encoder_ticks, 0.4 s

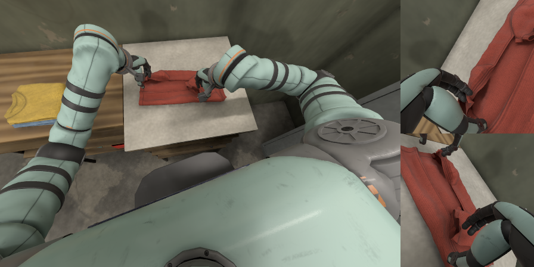R joints 45 54 -39 143 80 -123 110, 397 -154 70, -4 0 -100, 99 12 -4, 40, tips 13 13 104, 18 65 105, 3 65 105. L joints 52 19 -29 106 71 -117 61, 509 29 61, -7 4 -100, -85 53 8, 40, tips 13 -13 104, 18 -66 105, 3 -66 105. Torso joints 205. Base. Head -20 63. Camera 136 -23 477, 26 -16 -95, -34 -94 6
2558,2661,1599,3673,2954,650,3304,40,13,13,104,18,65,105,3,65,105,2635,2267,1712,3253,2851,718,2742,40,13,-13,104,18,-66,105,3,-66,105,205,0,0,2048,1818,2765

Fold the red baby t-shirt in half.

2471,2632,1727,3688,2960,650,3159,40,13,12,105,18,66,106,3,65,105,2640,2267,1716,3267,2864,724,2721,40,13,-13,105,18,-65,105,3,-66,105,206,0,0,2048,1818,2765
